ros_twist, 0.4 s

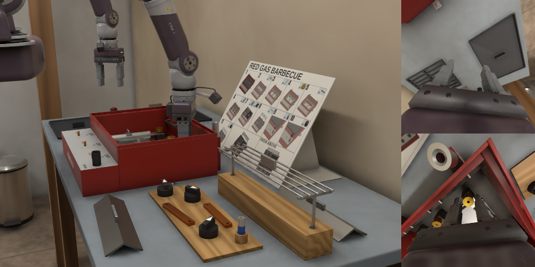R 489 -117 74, 0 -1 -100, -50 -87 1, 32. L 399 381 178, -1 -1 -100, -77 64 0, 64. Base. Camera 67 -1245 439, 37 89 -27, 92 -39 -2

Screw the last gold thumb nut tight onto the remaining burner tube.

right_twist: {linear: {x: 0.002, y: 0.000, z: -0.004}, angular: {x: 0.00, y: 0.01, z: 0.86}}
right_gripper: {position: 0.032}
left_twist: {linear: {x: 0.000, y: 0.000, z: 0.000}, angular: {x: 0.00, y: 0.00, z: 0.00}}
left_gripper: {position: 0.064}
cmd_vel: {linear: {x: 0.000, y: 0.000}, angular: {z: 0.000}}
